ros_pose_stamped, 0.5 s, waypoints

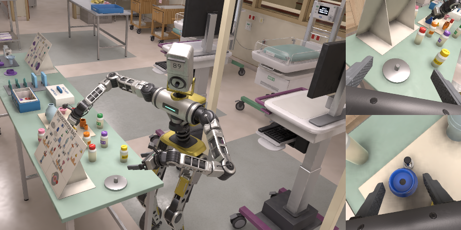R 434 -568 46, 42 -42 -80, -71 -71 0, 72. L 470 112 191, 21 -87 -45, -97 -24 0, 110. Base. Camera 1434 1038 1159, -70 -54 -46, -65 76 10
right_pose: {position: {x: 0.4337, y: -0.5684, z: 0.0462}, orientation: {x: 0.877, y: -0.364, z: 0.289, w: 0.119}}
right_gripper: {position: 0.0720}
left_pose: {position: {x: 0.4704, y: 0.1117, z: 0.1907}, orientation: {x: 0.671, y: -0.526, z: 0.411, w: 0.323}}
left_gripper: {position: 0.1100}
base: {forward: 0.0000, left: 0.0000, turn_left: 0.000}

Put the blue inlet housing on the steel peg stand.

right_pose: {position: {x: 0.4398, y: -0.5752, z: 0.0274}, orientation: {x: 0.877, y: -0.364, z: 0.290, w: 0.119}}
left_pose: {position: {x: 0.4703, y: 0.1120, z: 0.1904}, orientation: {x: 0.670, y: -0.526, z: 0.411, w: 0.323}}
